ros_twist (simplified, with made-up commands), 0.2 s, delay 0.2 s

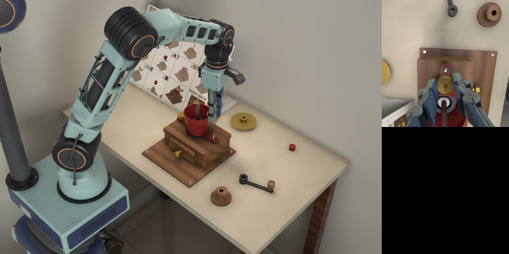R 465 -88 190, -1 -1 -100, -95 -32 1, 25. Base. Camera -498 -915 1240, 54 52 -66, 70 -72 0

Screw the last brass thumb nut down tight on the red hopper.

twist: {linear: {x: 0.002, y: 0.000, z: -0.004}, angular: {x: 0.00, y: 0.01, z: 0.03}}
gripper: {position: 0.001}
cmd_vel: {linear: {x: 0.000, y: 0.000}, angular: {z: 0.00}}
